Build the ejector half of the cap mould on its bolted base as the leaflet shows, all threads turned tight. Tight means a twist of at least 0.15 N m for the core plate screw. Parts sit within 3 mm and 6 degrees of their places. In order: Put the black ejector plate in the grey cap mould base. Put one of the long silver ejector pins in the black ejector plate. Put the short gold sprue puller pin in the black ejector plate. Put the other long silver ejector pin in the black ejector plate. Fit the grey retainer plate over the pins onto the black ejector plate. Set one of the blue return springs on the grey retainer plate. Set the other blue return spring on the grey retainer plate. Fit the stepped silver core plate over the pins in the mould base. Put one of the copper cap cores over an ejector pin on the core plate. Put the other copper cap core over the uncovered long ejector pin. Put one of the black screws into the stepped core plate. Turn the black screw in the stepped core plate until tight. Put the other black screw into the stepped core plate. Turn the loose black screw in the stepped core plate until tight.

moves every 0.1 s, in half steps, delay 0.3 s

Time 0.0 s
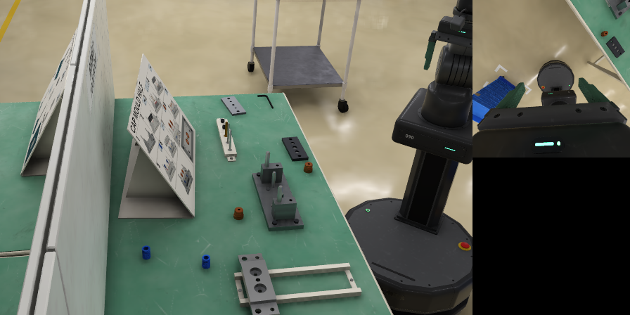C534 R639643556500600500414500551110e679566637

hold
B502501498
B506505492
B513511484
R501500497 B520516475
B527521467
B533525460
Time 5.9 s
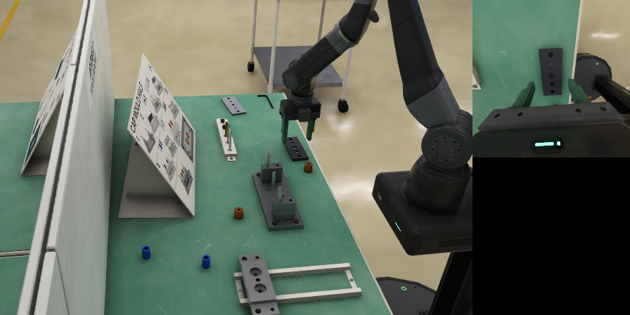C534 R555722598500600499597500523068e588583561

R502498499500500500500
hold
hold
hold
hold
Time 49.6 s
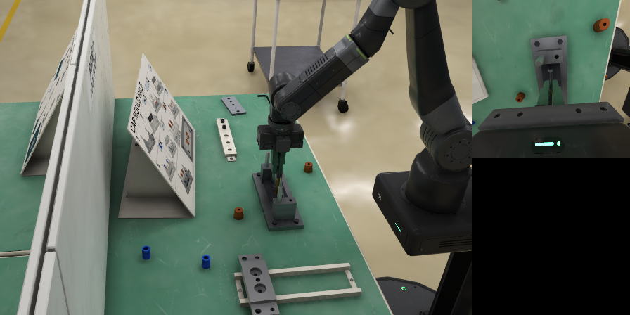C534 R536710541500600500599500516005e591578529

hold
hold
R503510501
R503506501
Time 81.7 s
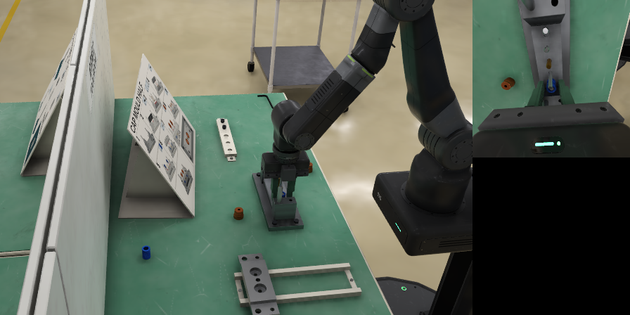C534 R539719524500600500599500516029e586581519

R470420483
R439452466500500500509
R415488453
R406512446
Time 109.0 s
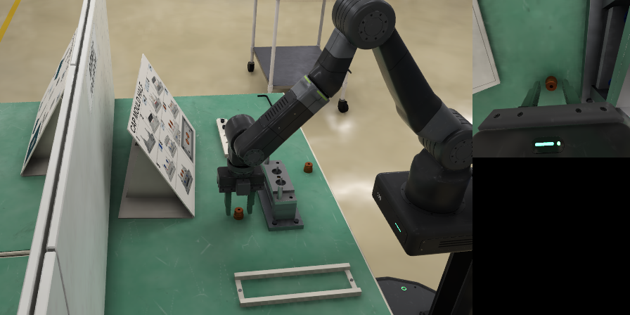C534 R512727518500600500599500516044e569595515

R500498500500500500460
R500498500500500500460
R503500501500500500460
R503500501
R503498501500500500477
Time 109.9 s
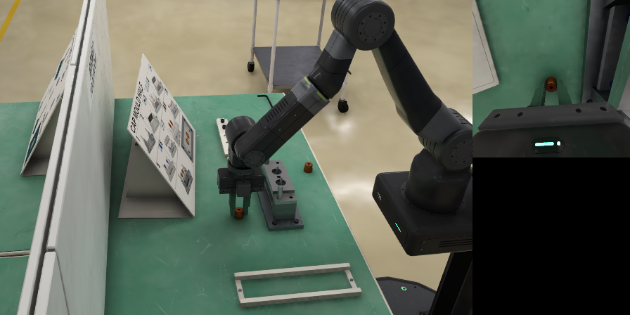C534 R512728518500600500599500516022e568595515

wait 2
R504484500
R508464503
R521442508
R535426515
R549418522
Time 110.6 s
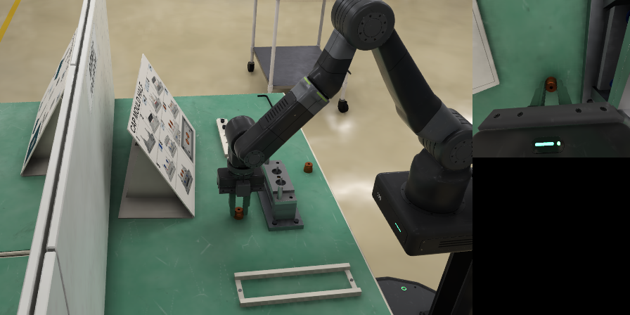C534 R512728518500600500599500516022e569595515

R561422528
R569430531
R571442532
R568462529
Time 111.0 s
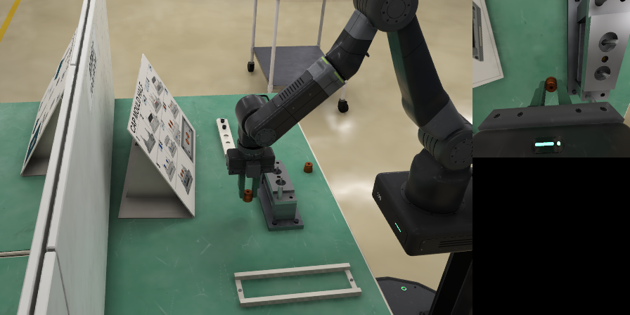C534 R518713521499600500599501516022e581585519

R560482526
R539502518
R519514509
R507512501
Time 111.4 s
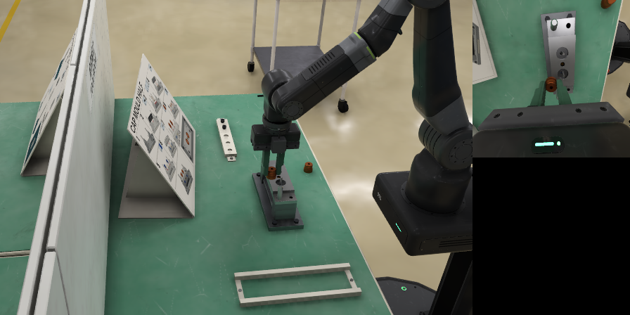C534 R533701527499600500599501516022e597575524

hold
hold
hold
hold
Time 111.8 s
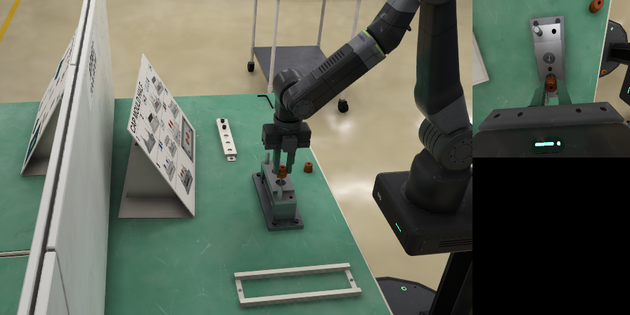C534 R538702529500600500599500516022e600574525

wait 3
R500500500
R500504500
R502506499
R502508499
R502508499
R503510501
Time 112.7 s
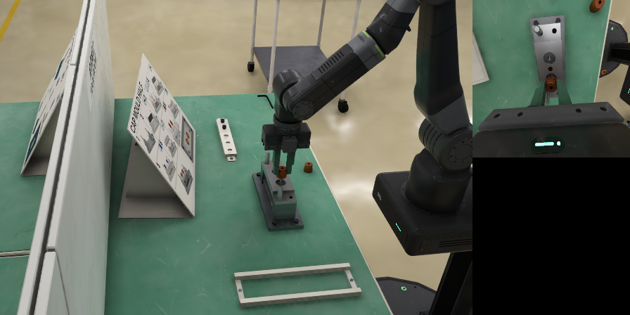C534 R538702529500600500599500516022e599575525

R503508501
R500508500
R500508500
R502508499
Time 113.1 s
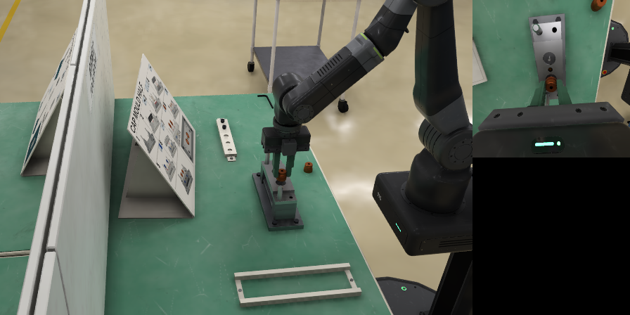C534 R538704529500600500599500516022e598575524

R503508501
R503508501
R500508500
R502508499
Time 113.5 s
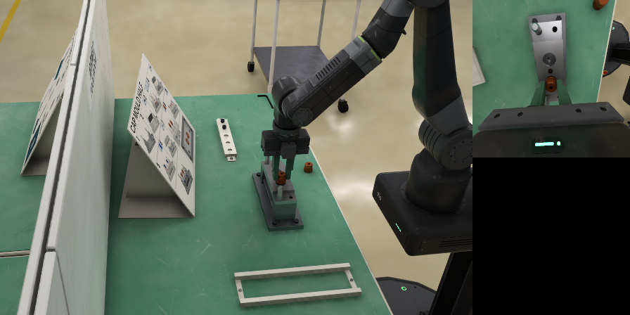C534 R538707529500600500599500516022e596576524

R502508499
R503506501
hold
hold
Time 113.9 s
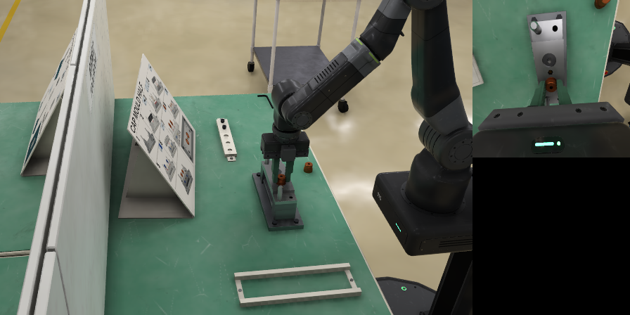C534 R538709529500600500599500516022e594577524

R502498499
hold
hold
hold
R501500502500500500511
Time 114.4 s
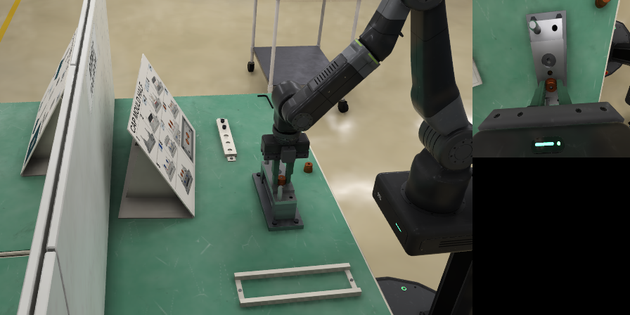C534 R538710529500600500599500516022e594577524

hold
hold
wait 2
R502498499
R502498499
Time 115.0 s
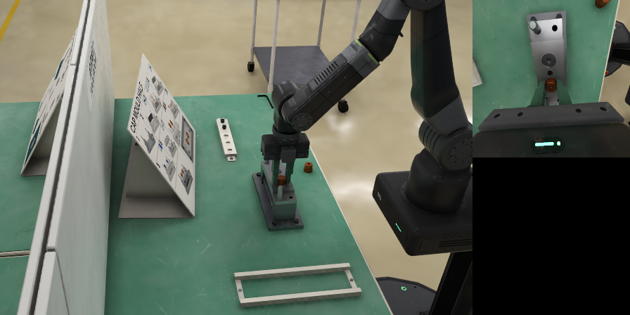C534 R538710529500600500599500516028e594577524

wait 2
R503482501
R504466505
R517460528
R532466556500500500511
R546488578
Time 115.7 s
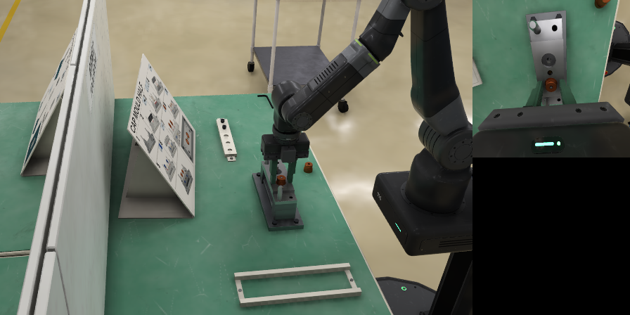C534 R538709529500600500599500516033e595577524

R553512588
R552528591
R551536589
R552542586
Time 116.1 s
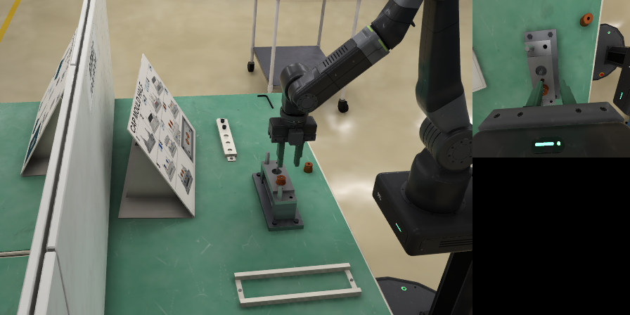C534 R544702539500600500599500516033e603573529

R550544583
R544546573
R533546560
R522538539
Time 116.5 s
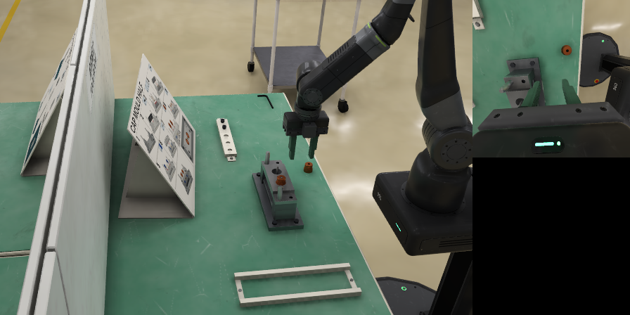C534 R555709558500600500599500516044e601574537

R513528520
R508516507
hold
hold
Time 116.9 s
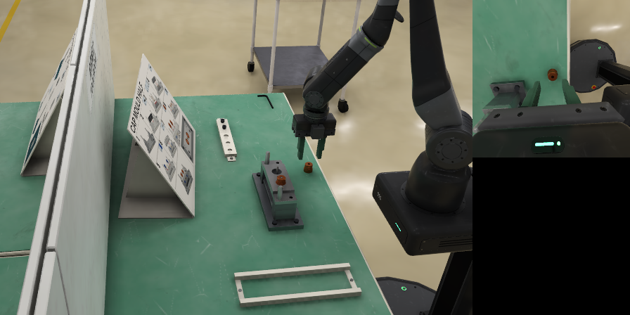C534 R562719571500600500599500516044e594577545

hold
hold
hold
hold
R499508498
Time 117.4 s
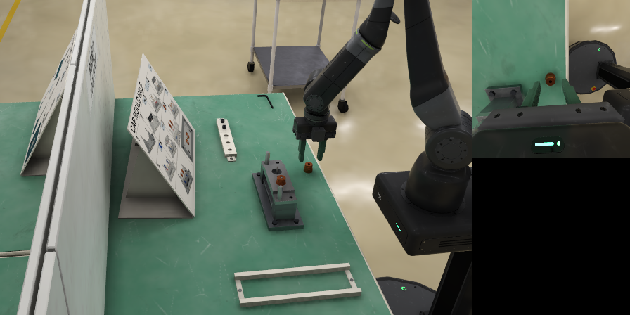C534 R563721572500600500599500516044e592578547

R498518496
R499526498
R500526500
R500520500
R501514497
hold
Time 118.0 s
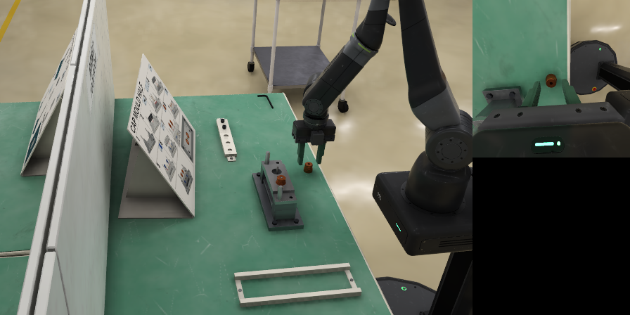C534 R562724572500600500599500516044e589580547

R502502499
hold
R500498500500502500460
R500498500500502500460
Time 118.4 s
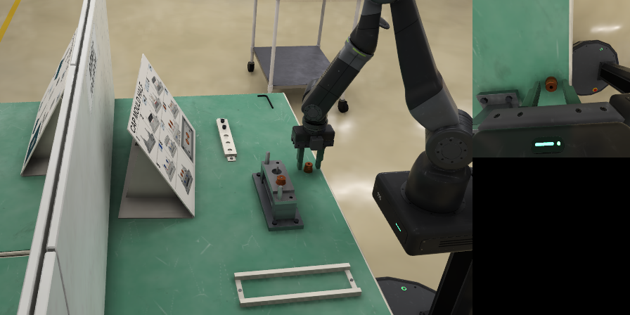C534 R562728572500600500599500516044e585582548

R502498499500500500460
R502500499500500500464
hold
hold
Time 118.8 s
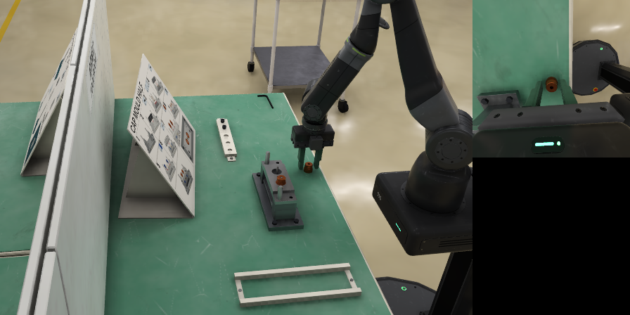C534 R562728572500600500599500516036e585582548

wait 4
R501484497
R497468493
R487448480
R473436464
R460436450
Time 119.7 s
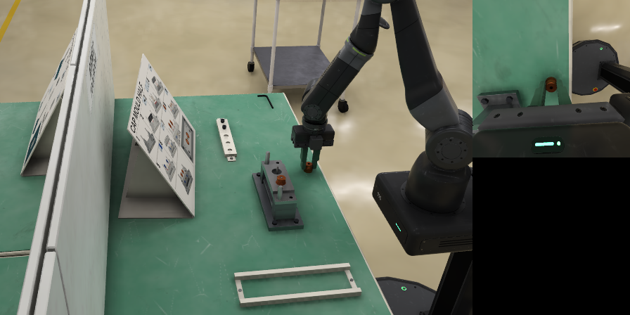C534 R562727572500600500599500515022e586582548

R451440441
R448444438
R447446436
R447450436
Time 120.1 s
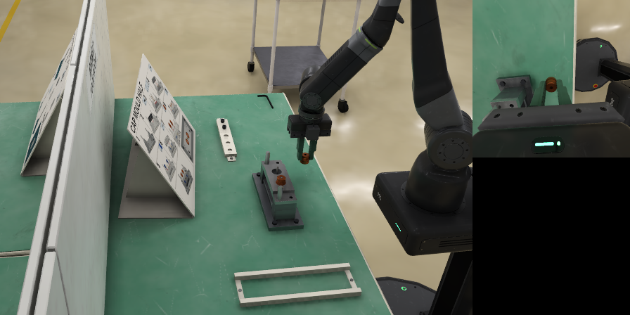C534 R558716567500600500599500515022e596576541

R447456436498498501500
R452472442
R461490452
R475506469
